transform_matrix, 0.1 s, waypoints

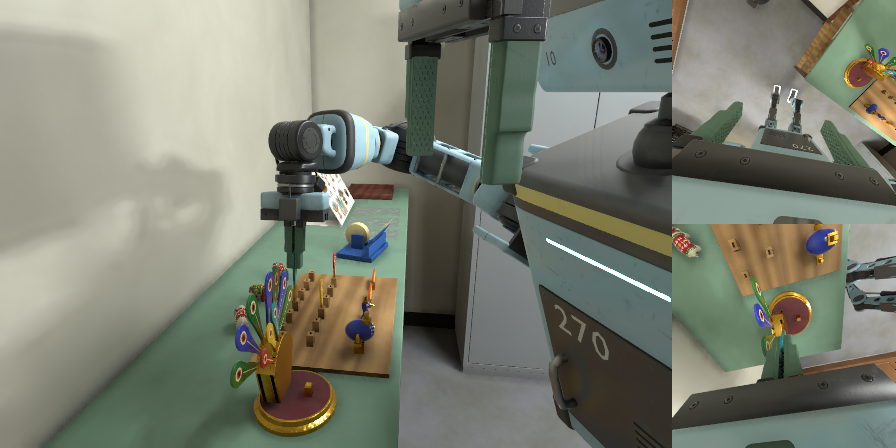R 433 -359 239, 6 16 -99, -93 37 0, 3. L 365 94 486, 0 0 -100, 0 -100 0, 110. Base. Camera 503 379 525, -18 -94 -28, -98 20 -1
right matrix: -0.363 -0.930 0.061 0.433 -0.917 0.368 0.156 -0.359 -0.168 0.001 -0.986 0.239; gripper: 0.003
left matrix: 1.000 0.002 0.001 0.365 0.002 -1.000 -0.001 0.094 0.001 0.001 -1.000 0.486; gripper: 0.110
base: 0.000 0.000 0.000

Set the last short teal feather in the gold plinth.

right matrix: -0.357 -0.933 0.049 0.449 -0.924 0.360 0.125 -0.325 -0.134 0.000 -0.991 0.234; gripper: 0.000
left matrix: 1.000 0.001 0.000 0.366 0.001 -1.000 -0.001 0.095 0.000 0.001 -1.000 0.486
